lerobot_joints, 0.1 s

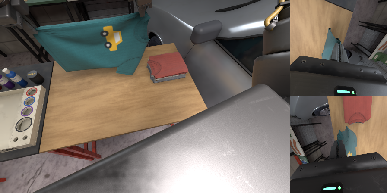R joints 131 20 -123 98 -74 12 78, 605 -244 360, 35 -20 -91, -92 9 -38, 4. L joints 126 14 -121 82 -61 18 58, 665 145 360, 37 -6 -93, 91 -19 37, 4. Torso joints 755. Base. Head -25 60. Camera 111 -28 634, 45 -21 -87, -42 -91 0
{"right_j1.pos": 130.8, "right_j2.pos": 20.5, "right_j3.pos": -122.8, "right_j4.pos": 97.7, "right_j5.pos": -73.6, "right_j6.pos": 11.9, "right_j7.pos": 78.5, "right_grip.pos": 3, "left_j1.pos": 125.5, "left_j2.pos": 13.8, "left_j3.pos": -120.9, "left_j4.pos": 81.7, "left_j5.pos": -61.3, "left_j6.pos": 18.2, "left_j7.pos": 58.1, "left_grip.pos": 3, "t1.pos": 755.2, "forward.pos": 0.0, "left.pos": 0.0, "turn_left.pos": 0.0, "pan.pos": -25.1, "tilt.pos": 60.0}

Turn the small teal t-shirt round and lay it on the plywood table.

{"right_j1.pos": 130.8, "right_j2.pos": 20.5, "right_j3.pos": -122.8, "right_j4.pos": 97.7, "right_j5.pos": -73.7, "right_j6.pos": 11.9, "right_j7.pos": 78.6, "right_grip.pos": 0, "left_j1.pos": 125.6, "left_j2.pos": 13.8, "left_j3.pos": -120.9, "left_j4.pos": 81.7, "left_j5.pos": -61.3, "left_j6.pos": 18.2, "left_j7.pos": 58.0, "left_grip.pos": 0, "t1.pos": 755.3, "forward.pos": 0.0, "left.pos": 0.0, "turn_left.pos": 0.0, "pan.pos": -25.1, "tilt.pos": 60.0}
